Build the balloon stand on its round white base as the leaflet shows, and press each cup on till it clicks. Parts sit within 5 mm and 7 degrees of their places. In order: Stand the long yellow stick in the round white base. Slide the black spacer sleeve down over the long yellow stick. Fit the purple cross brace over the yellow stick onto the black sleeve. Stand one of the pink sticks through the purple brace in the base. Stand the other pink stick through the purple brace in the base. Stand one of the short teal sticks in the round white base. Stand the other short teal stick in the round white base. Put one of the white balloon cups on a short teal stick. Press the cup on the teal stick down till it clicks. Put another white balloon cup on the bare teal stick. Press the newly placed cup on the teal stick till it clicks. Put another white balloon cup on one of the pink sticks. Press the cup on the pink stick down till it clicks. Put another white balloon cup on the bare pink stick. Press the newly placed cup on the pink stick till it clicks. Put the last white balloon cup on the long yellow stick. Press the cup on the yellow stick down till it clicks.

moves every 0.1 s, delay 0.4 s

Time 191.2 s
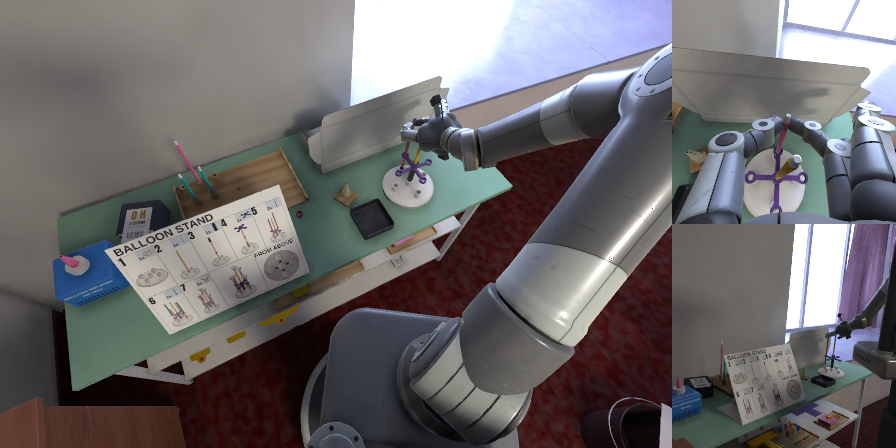C561 R556671428471552580592492539003t500488675i530603673m500514677r470595676e590555317

R500504500e498502503
R500505500e498502503
R500505500e499503503
R500506500
R500506500
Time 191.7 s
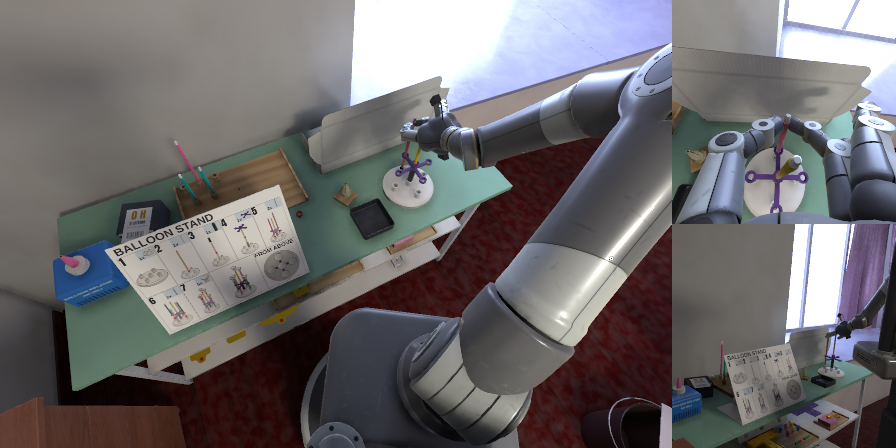C561 R556672428471553580592492539003t500488675i530603673m500514677r470595676e590555317

R500505500
R500505500
R500506500
R500506500
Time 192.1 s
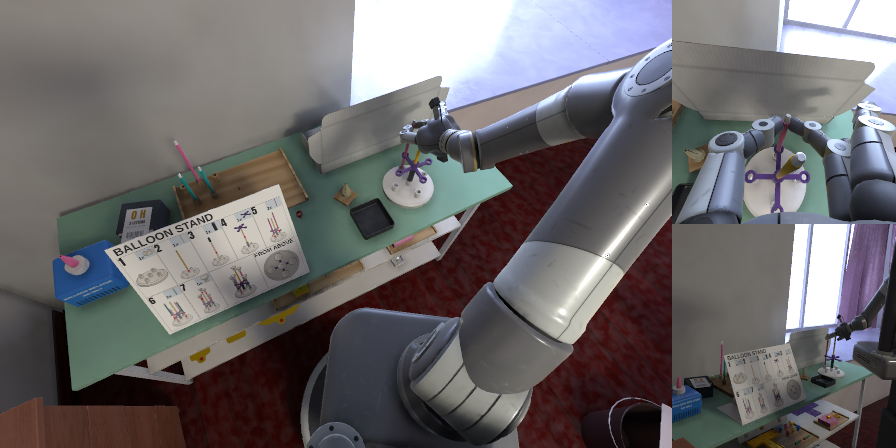C561 R556674428471553580592492539003t500488675i530603673m500514677r470595676e589556319

R500505500
R500505500
hold
R500501500
